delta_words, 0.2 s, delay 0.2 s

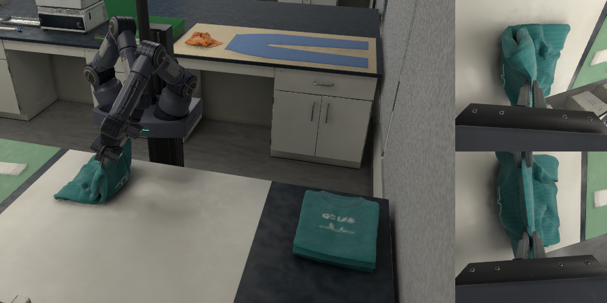R -443 980 1607, -46 88 -9, -87 -43 23, 6. L -477 981 1478, -35 88 31, -87 -43 24, 5. Base. Camera 1128, 0 53 85, 100 0 0

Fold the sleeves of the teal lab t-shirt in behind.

R right 40 down 42 near 10 tipaway 0 close 1 L right 39 down 42 near 10 tipaway 0 close 5
